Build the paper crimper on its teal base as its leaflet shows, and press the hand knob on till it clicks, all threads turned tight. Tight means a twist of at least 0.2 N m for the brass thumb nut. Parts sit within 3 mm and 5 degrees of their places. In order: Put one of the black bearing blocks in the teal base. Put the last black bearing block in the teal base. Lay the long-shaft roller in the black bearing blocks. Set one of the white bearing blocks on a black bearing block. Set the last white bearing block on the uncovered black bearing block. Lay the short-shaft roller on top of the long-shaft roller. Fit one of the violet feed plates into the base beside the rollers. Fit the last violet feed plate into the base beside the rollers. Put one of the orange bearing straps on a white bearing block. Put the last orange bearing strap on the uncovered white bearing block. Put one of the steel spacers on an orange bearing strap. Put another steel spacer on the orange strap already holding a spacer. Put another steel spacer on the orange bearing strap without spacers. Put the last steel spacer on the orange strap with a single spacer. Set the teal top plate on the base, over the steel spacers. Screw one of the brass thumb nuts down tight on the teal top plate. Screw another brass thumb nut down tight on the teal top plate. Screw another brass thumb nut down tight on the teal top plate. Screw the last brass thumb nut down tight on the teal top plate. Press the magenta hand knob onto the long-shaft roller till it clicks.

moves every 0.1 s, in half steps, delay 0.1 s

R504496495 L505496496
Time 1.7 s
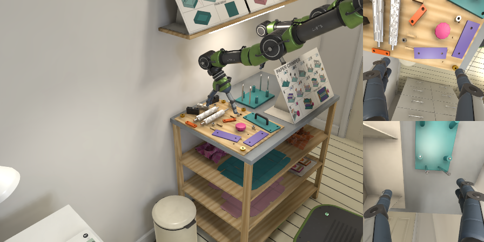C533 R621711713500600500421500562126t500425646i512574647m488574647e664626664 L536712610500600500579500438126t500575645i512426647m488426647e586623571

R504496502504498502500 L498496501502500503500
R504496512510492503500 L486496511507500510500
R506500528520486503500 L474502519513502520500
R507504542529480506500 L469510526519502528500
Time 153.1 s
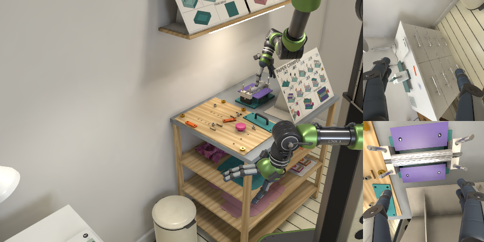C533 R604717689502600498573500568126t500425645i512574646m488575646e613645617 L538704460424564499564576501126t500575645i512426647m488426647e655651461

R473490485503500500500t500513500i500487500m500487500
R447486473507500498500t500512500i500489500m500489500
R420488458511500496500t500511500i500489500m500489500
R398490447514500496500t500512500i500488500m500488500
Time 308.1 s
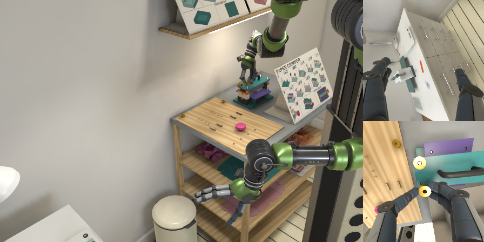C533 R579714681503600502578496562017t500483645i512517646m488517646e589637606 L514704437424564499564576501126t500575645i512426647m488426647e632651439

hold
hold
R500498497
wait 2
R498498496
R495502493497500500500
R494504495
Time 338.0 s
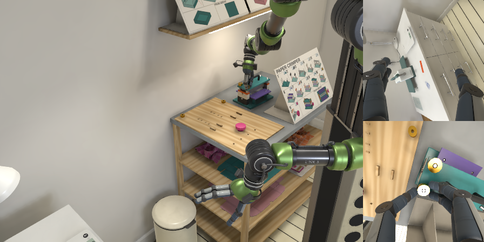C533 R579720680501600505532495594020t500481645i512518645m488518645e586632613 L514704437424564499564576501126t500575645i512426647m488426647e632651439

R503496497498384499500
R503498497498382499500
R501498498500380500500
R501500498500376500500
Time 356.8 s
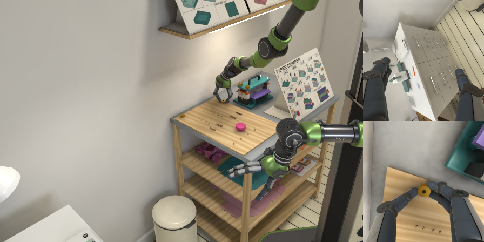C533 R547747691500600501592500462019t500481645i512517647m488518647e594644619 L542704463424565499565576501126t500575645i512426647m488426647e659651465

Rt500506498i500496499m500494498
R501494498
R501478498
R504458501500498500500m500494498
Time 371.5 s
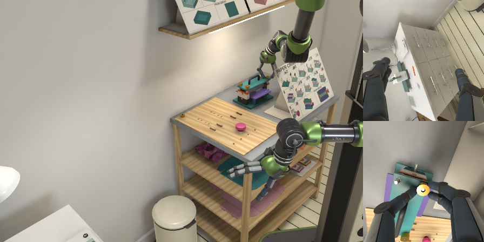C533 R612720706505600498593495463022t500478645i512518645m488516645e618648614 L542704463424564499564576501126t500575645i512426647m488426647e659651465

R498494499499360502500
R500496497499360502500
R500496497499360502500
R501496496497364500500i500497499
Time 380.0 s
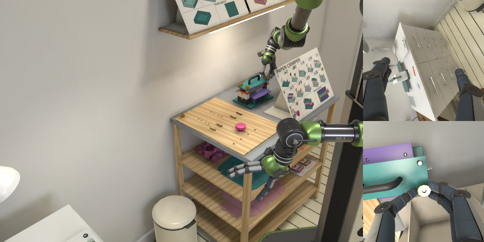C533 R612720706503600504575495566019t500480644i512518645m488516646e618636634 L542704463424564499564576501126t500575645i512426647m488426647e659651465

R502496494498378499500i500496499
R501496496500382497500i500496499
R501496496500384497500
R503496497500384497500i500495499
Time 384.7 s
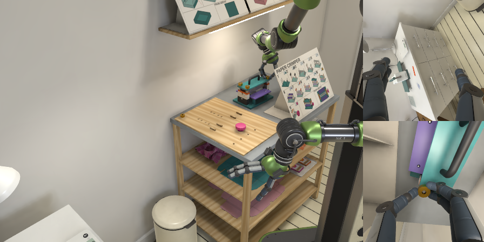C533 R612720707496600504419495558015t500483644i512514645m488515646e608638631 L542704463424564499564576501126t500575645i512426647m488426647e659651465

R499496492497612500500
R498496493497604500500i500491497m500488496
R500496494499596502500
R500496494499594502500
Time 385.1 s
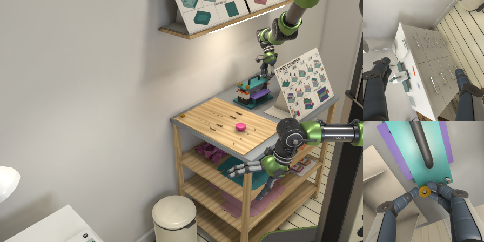C533 R612720706499600505470495595015t500484644i512515646m488517646e611631640 L542704463424564499564576501126t500575645i512426647m488426647e659651465

R500498494499592502500
R498498496499594502500
R498498496502598501500
R498498496502606501500
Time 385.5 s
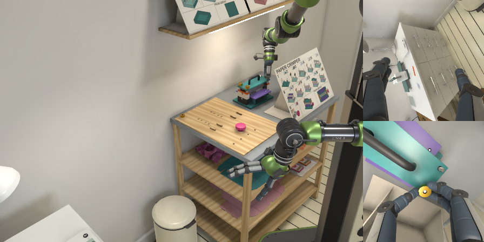C533 R612720706502600504523496597015t500484644i512515646m488517646e615629642 L542704463424564499564576501126t500575645i512426647m488426647e659651465

R498498496502616501500
R500498497502624501500t500510496i500489496m500487495
R500498497500630503500
R500498497500634503500
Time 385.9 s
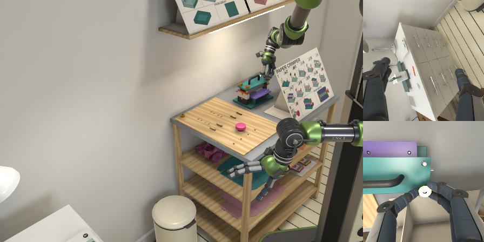C533 R612720706504600503572495569014t500484644i512515646m488516646e618635635 L542704463424564499564576501126t500575645i512426647m488426647e659651465

R500498497502638501500
R500498497502640501500
R500498497503640503500
R501498496503638503500
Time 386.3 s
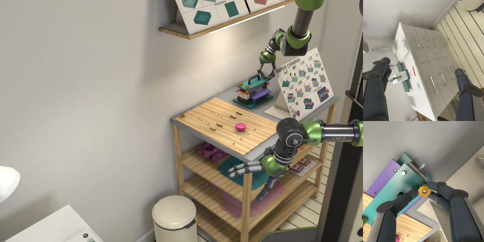C533 R612720707505600499599495488014t500483644i512515646m488515646e619644623 L542704463424564499564576501126t500575645i512426647m488426647e659651465

R501498496503638500500
R501498496503638500500m500491496
R501498496504636498500
R500498497506624500500
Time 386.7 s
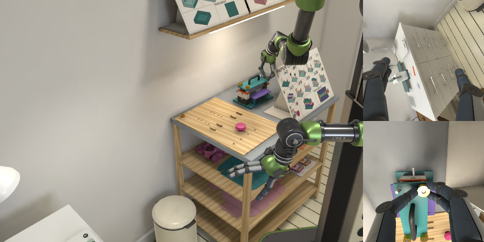C533 R612720707503600495561494421014t500482644i512513645m488513645e617650611 L542704463424564499564576501126t500575645i512426647m488426647e659651465

R501498498506586500500t500514495i500493497m500493497
hold
hold
hold
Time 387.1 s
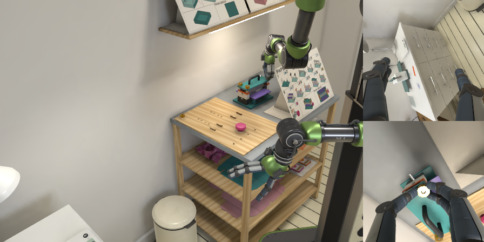C533 R612720707500600496518496402014t500482644i512513645m488513645e615652606 L542704463424564499564576501126t500575645i512426647m488426647e659651465

R500496497
Rt500513495
R500496497501490498500t500506498i500496499m500496499
R500494497501474498500t500499500i500500501m500501500
R500494497501444498500t500498500i500502500m500502500
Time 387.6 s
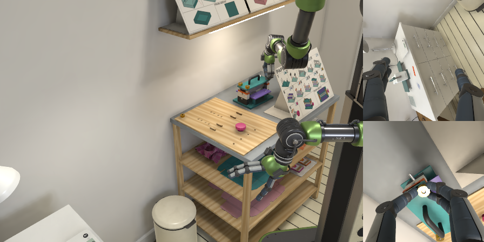C533 R612720707500600496518496402014t500482644i512513645m488514645e615652606 L542704463424564499564576501126t500575645i512426647m488426647e659651465

R500494497501410498500t500498500i500502500m500503500
R500496497501382498500
R498496499501368498500
R500496500502364501500
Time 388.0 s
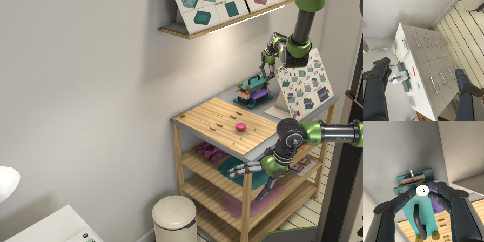C533 R612720706503600496558495419021t500478645i512516646m488516645e616651609 L542704463424564499564576501126t500575645i512426647m488426647e659651465

R500494500502362501500
R502494501500362503500i500499499
R500494500500362503500i500498499
R501496498499362502500t500502500
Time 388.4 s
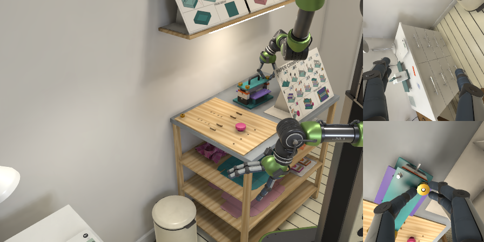C533 R612720706505600500599495484022t500478645i512518646m488517645e619646619 L542704463424564499564576501126t500575645i512426647m488426647e659651465

R500496497499362502500i500497499
R501496496500364500500
R501494496498368499500i500497499
R501494496498372499500
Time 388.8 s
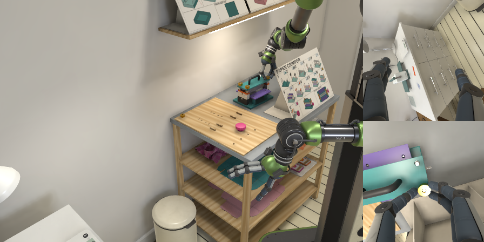C533 R612720706504600504581495559020t500480645i512518646m488517645e619637632 L542704463424564499564576501126t500575645i512426647m488426647e659651465

R501496496498378499500i500496498
R501496496498382499500i500496498
R501496496498386499500i500496498
R503496497500386497500
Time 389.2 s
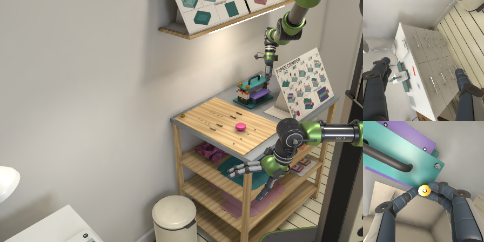C533 R612720706500600505522495597020t500480645i512518645m488517645e615630640 L542704463424564499564576501126t500575645i512426647m488426647e659651465

R503496497500386497500i500495499
R503498497500382497500i500495499m500498499
R503498497500376497500
R504498498501370496500
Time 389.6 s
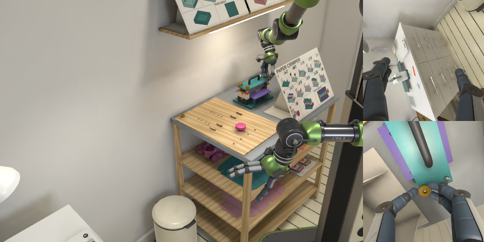C533 R612720706497600504466495594020t500480645i512517645m488518646e611631639 L542704463424564499564576501126t500575645i512426647m488426647e659651465

R504498498503366497500m500497499
R504500498503364497500
R503500500503364497500
R506498500503390497500
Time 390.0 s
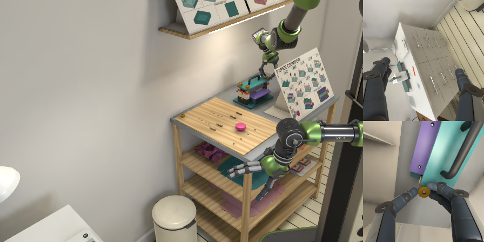C533 R612720706494600501407494537018t500480645i512514645m488517645e609639629 L542704463424565499565576501126t500575645i512426647m488426647e659651465

R504498498503432497500i500499500
R504498498503468497500i500501500
hold
Ri500502501
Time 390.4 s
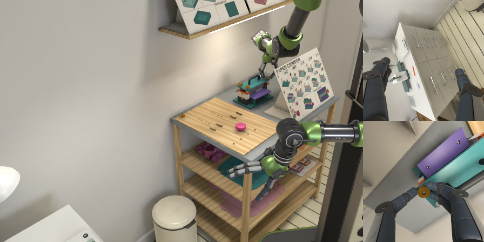C533 R612720706495600499401495490018t500480645i512514644m488517645e609644621 L542704463424565499564576501126t500575645i512426647m488426647e659651465

Ri500502501
R503498500503504500500t500503501i500501502m500502501
R503498503503518500500m500503502
R503498505504538501500t500501500m500500501
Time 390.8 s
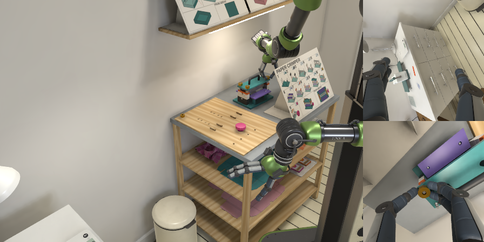C533 R613720706496600499401496489019t500481645i512516646m488518646e609645621 L542704463424564499564576501126t500575645i512426647m488426647e659651465

R502498507504572501500t500505497i500496498m500494498
R502498504503602500500t500506497i500495498
R500496503501622498500t500504498i500496498m500496498
R500496503500628500500t500506498i500495498m500496499
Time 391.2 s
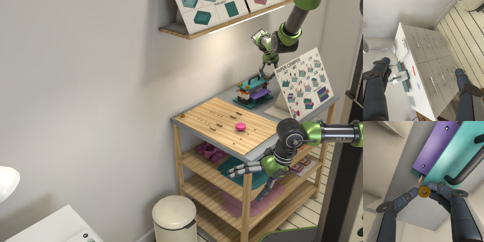C533 R613720707495600502405495531016t500483644i512515646m488517645e608641627 L542704463424564499564576501126t500575645i512426647m488426647e659651465

R502494501500624500500t500508497i500494498m500496499
R503494503500618500500t500510496i500494498m500495499
R503494503500608500500t500511496i500493498m500494499
R503494503502602501500t500512495i500492497m500493498
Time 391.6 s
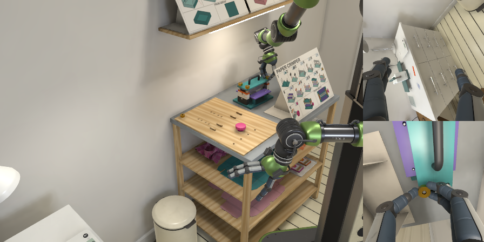C533 R612720706498600504441495581015t500482644i512514645m488516645e610632638 L542704463424564499564576501126t500575645i512426647m488426647e659651465

R503494503502596501500
R503494503502594501500t500514495i500490497m500492497
R503494503502594501500
R503494503502594501500
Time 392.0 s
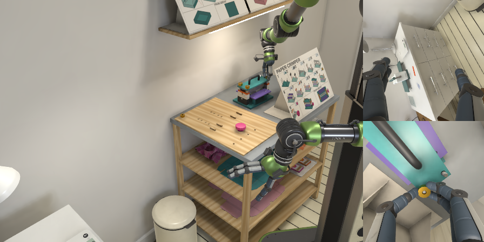C533 R612720707501600505500495600015t500483644i512514645m488516646e613628642 L542704463424564499564576501126t500575645i512426647m488426647e659651465

R503496503502600501500
R503496503502606501500
R503496503503616503500
R503496503503624503500
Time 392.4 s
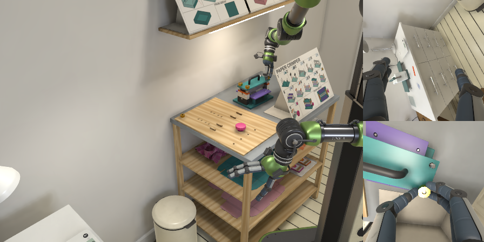C533 R612720707503600504555494584014t500483644i512513646m488515645e617631639 L542704463424565499565576501126t500575645i512426647m488426647e659651465

R503496503502630504500
R503496503502634504500
R503496503502636504500
R503496503503636503500
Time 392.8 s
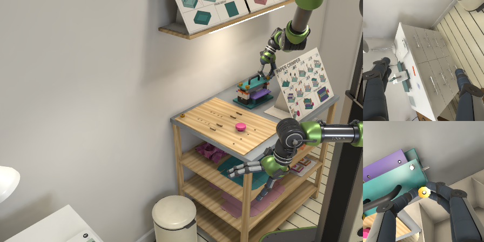C533 R612720707505600502594495534014t500483644i512513646m488515645e619639629 L542704463424565499565576501126t500575645i512426647m488426647e659651465

R503496503503636503500
R503496503503636503500
R503496503503636503500
R503496503503634503500
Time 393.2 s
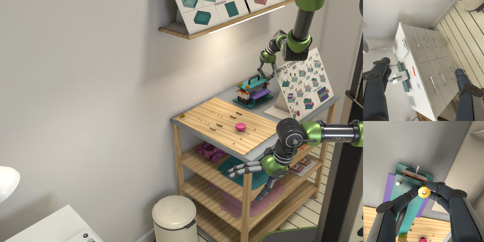C533 R612720707504600498587495450014t500483644i512513646m488515645e618647617 L542704463424565499564576501126t500575645i512426647m488426647e659651465

R503496503504632501500
R503496503504624501500
R502496501506588500500
Rt500511496i500493497m500493498
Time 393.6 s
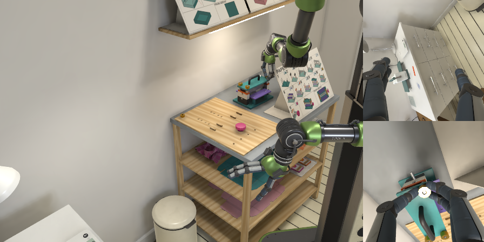C533 R612720708501600496530495405014t500483644i512513646m488516646e616651608 L542704463424564499564576501126t500575645i512426647m488426647e659651465

R500496503503518500500t500508497i500494498m500495499
Rt500509497i500492497m500494498
Rt500510496i500491496m500492497
R500496500t500511496i500489496m500490497
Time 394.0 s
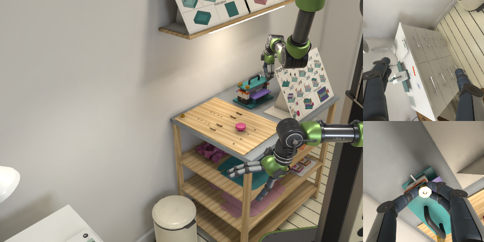C533 R612720708501600497517497402015t500484644i512515646m488517646e615652607 L542704463424564499564576501126t500575645i512426647m488426647e659651465

Rt500512495m500489496
R500494500502492501500t500506498i500494498m500495498
R500492500502476501500t500499500i500500501m500501500
R498492499500448500500t500498500i500501500m500502500
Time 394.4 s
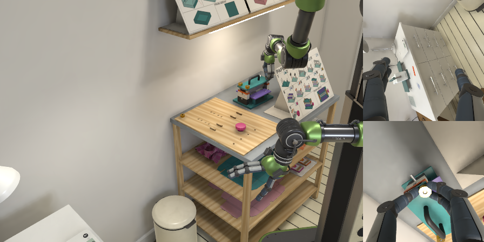C533 R612720708501600497518497402015t500484644i512515646m488517646e615652607 L542704463424564499564576501126t500575645i512426647m488426647e659651465

R500494497501412498500t500497500i500502500m500503500
R500496497501384498500i500502499
R500498497500368500500t500498500m500502500
R497498497500360500500m500501500
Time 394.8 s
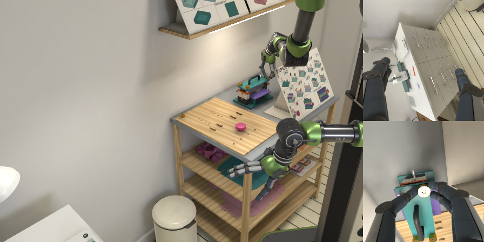C533 R612720708504600498564496423021t500481644i512518646m488520646e616651609 L542704463424564499564576501126t500575645i512426647m488426647e659651465

R497496497500358500500
R500496497500356500500
R500496497499356502500i500502500
R501496496499356502500
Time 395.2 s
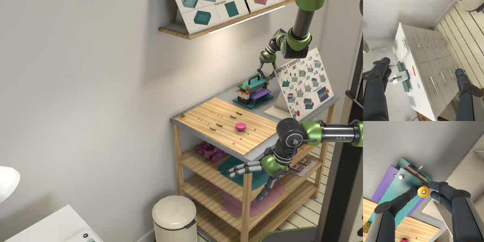C533 R612720707506600502600494495023t500480644i512519646m488521646e619646620 L542704463424564499564576501126t500575645i512426647m488426647e659651465

R500498494497358500500
R501498496497358500500
R501498496497358497500t500501500
R502496494496378499500
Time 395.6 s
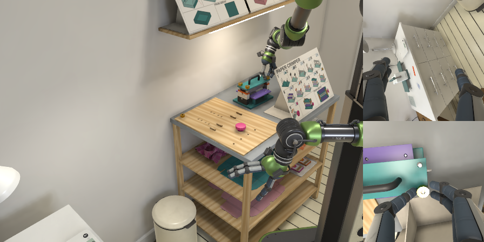C533 R612720707503600505571494570025t500478645i512520646m488521646e619636633 L542704463424564499564576501126t500575645i512426647m488426647e659651465

R500496494497422500500
Rt500502500
R500498497500488500500
Rt500501500
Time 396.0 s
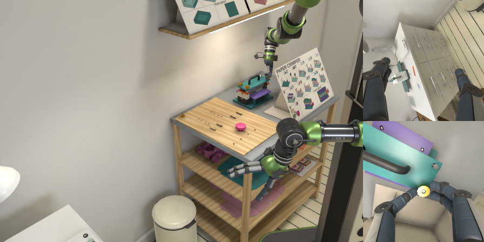C533 R612720707501600505535495594024t500480645i512520646m488521646e616630641 L542704463424564499564576501126t500575645i512426647m488426647e659651465

hold
R501498498500502500500t500498501i500497501m500498501
R501498498500514500500i500496501m500496501
R500498497500532500500i500495500m500496500
R498498499500568500500t500503499i500498499m500498499
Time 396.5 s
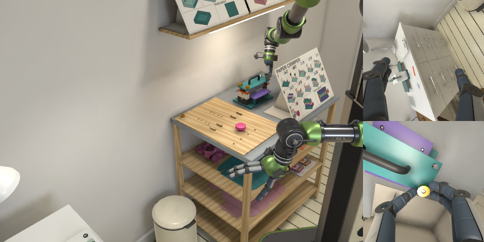C533 R612720707501600505536495593023t500479645i512519647m488520647e616630641 L542704463424564499564576501126t500575645i512426647m488426647e659651465

R498498499502602501500t500509498i500495498m500495498
R498498499502628501500t500514495i500492497m500492497
R500498500502638501500t500517494i500489496m500489496
R500496500500642503500
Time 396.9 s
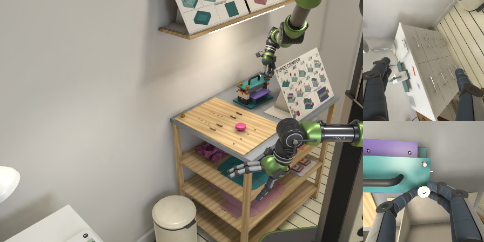C533 R612720707504600504576494565017t500482645i512515646m488516646e618636634 L542704463424564499564576501126t500575645i512426647m488426647e659651465

R502496501502642504500i500490496
R502496501502644504500m500490496
R502496501503644503500
R502496501503644503500
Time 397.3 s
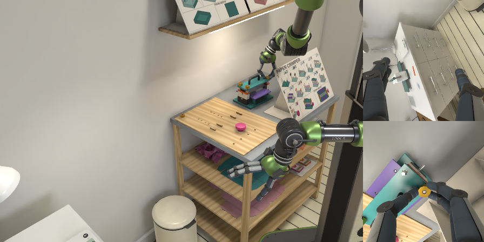C533 R612720707505600500599495489015t500483645i512514646m488515646e619645621 L542704463424564499564576501126t500575645i512426647m488426647e659651465

R502496501504642501500
R502496501504638501500
R503496500504632501500
R502496501504602501500
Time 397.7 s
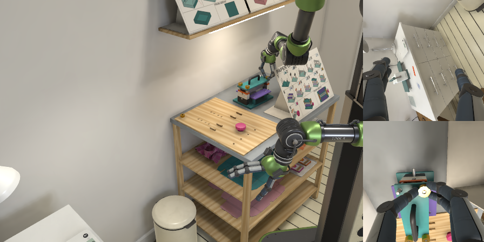C533 R612720707503600496559495419015t500483645i512514646m488515645e617650610 L542704463424564499564576501126t500575645i512426647m488426647e659651465

R502496501504560501500
hold
hold
Rt500510496i500491497m500491497
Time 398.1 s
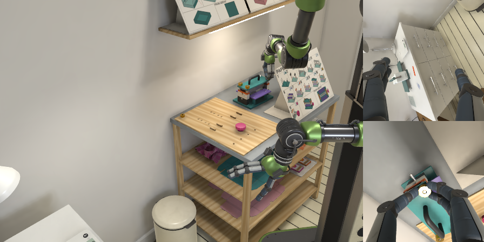C533 R612720708500600497519497402014t500484644i512515646m488516646e615652606 L542704463424564499564576501126t500575645i512426647m488426647e659651465

Ri500492497
R500496500501496498500t500506498i500494498m500494498
R500494500501482498500t500502500i500498500m500498500
R498494499501458498500t500499500i500501500m500501500
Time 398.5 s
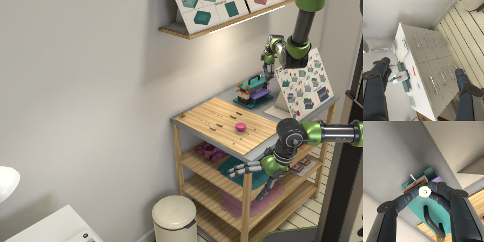C533 R612720708501600497519497402015t500483645i512515646m488516646e615652606 L542704463424564499564576501126t500575645i512426647m488426647e659651465

R500494497498424499500t500498500i500502500m500502500
R500496497498394499500t500496499i500502499m500503499
R500496497500376500500t500497500
R498498499502370501500i500502500m500502500
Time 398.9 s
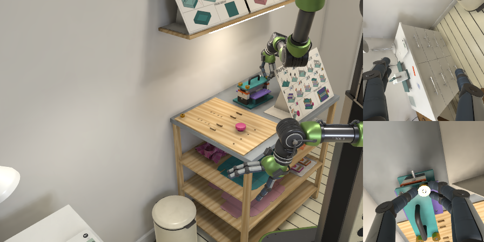C533 R612720707504600497559495419021t500480645i512518646m488519646e616651609 L542704463424564499564576501126t500575645i512426647m488426647e659651465

R498498499502368501500
R500498497502380501500i500502500
R500500497500418500500t500499500i500502500m500501500
R500502497499458502500t500498501i500502501m500502501
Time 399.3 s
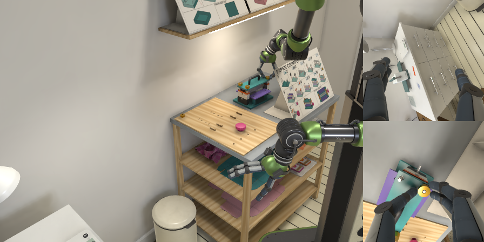C533 R612720707505600501598495478024t500479645i512520646m488520646e619647618 L542704463424564499564576501126t500575645i512426647m488426647e659651465

Ri500502501
hold
hold
Rt500499500
Rt500498500
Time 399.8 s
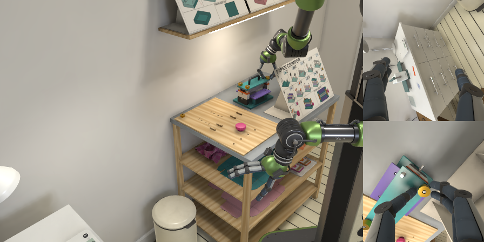C533 R612720707504600501599496490027t500478645i512522647m488522647e619645621 L542704463424564499564576501126t500575645i512426647m488426647e659651465

Rt500501500i500498500m500498500
R498500499t500504500i500494500m500495500
R498502499498500499500m500495500
Rt500505500i500494500m500495500
Rt500505500i500494500m500499500
R500502497500502500500i500499499
